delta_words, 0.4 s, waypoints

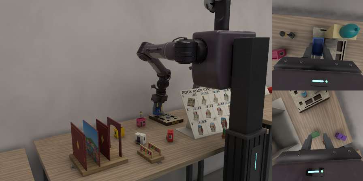R 442 321 1668, -30 95 -7, -21 0 98, 37. L 142 445 1577, -18 94 29, 85 0 52, 31. Base. Camera 532, 0 19 98, 100 2 0

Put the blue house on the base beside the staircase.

R right 0 L right 2 down 2 tipaway 0 close 31 B500500500
